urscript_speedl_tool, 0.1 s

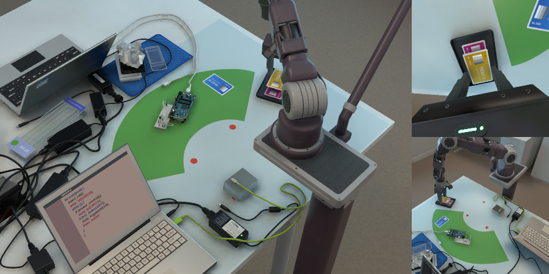R 266 1418 1523, 7 99 16, -92 0 39, 54. Camera 1458, 2 75 66, 100 -3 0

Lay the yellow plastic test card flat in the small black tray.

speedl(in_tool([0.017, -0.002, 0.073, -0.01, -0.03, 0.02]), a=5)
rq_move(133)
